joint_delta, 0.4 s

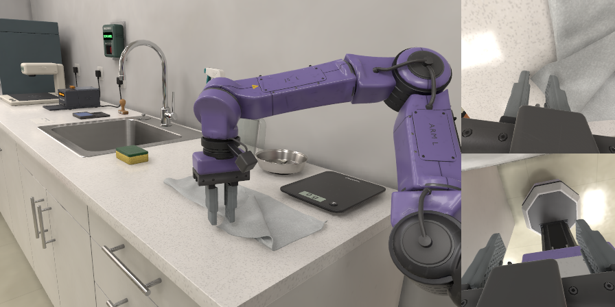R joints 132 7 95 82 84 130 -145, 353 63 1061, 0 0 -100, 0 -100 0, 94. L joints 143 20 -124 115 71 -95 -49, -36 576 940, 3 -1 -100, 92 -39 3, 24. Torso joints 563. Camera -431 117 1238, 64 71 -28, 75 -66 3

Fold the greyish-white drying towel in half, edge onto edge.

L492516515516513524474500
